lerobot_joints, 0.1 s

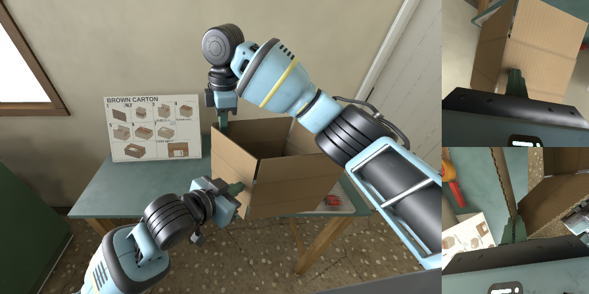R joints 96 12 -60 72 75 -115 -35, 532 -81 329, 0 0 -100, -100 -1 0, 3. L joints 37 9 -50 124 19 -64 13, 400 -103 233, 54 -75 -39, 81 59 0, 0. Torso joints 503. Base. Head -9 40. Camera 116 -13 618, 76 -11 -64, -15 -99 0
{"right_j1.pos": 96.1, "right_j2.pos": 11.8, "right_j3.pos": -60.2, "right_j4.pos": 71.8, "right_j5.pos": 75.1, "right_j6.pos": -115.4, "right_j7.pos": -35.1, "right_grip.pos": 3, "left_j1.pos": 37.3, "left_j2.pos": 8.9, "left_j3.pos": -50.0, "left_j4.pos": 123.8, "left_j5.pos": 19.2, "left_j6.pos": -64.3, "left_j7.pos": 12.5, "left_grip.pos": 0, "t1.pos": 503.5, "forward.pos": 0.0, "left.pos": 0.0, "turn_left.pos": 0.0, "pan.pos": -8.5, "tilt.pos": 40.1}

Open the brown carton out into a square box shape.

{"right_j1.pos": 96.0, "right_j2.pos": 11.9, "right_j3.pos": -60.1, "right_j4.pos": 72.0, "right_j5.pos": 75.1, "right_j6.pos": -115.2, "right_j7.pos": -34.6, "right_grip.pos": 0, "left_j1.pos": 38.9, "left_j2.pos": 2.3, "left_j3.pos": -51.2, "left_j4.pos": 117.2, "left_j5.pos": 13.1, "left_j6.pos": -65.5, "left_j7.pos": 14.6, "left_grip.pos": 0, "t1.pos": 503.5, "forward.pos": 0.0, "left.pos": 0.0, "turn_left.pos": 0.0, "pan.pos": -8.5, "tilt.pos": 40.1}
